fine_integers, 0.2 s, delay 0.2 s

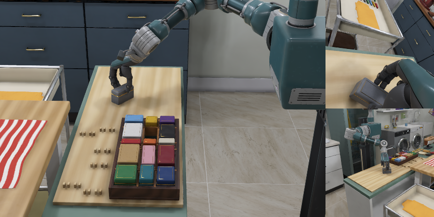R 579 -289 864, 0 0 -100, 79 -62 0, 35, tips 15 18 124, 23 68 125, 6 67 126, -10 40 66, -21 39 59. Base. Camera 411 1326 1647, 1 -88 -47, -100 -2 1
57918,-28891,86430,-28239,-13722,-33,3492,1489,1777,12449,2338,6819,12508,626,6718,12570,-1001,4034,6570,-2114,3943,5931,0,0,0

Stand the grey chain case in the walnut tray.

57904,-28886,86701,-28234,-13727,-28,1748,1591,3514,12142,2247,5986,12402,627,6217,12327,-999,4034,6158,-2023,3943,5587,1,5,-1
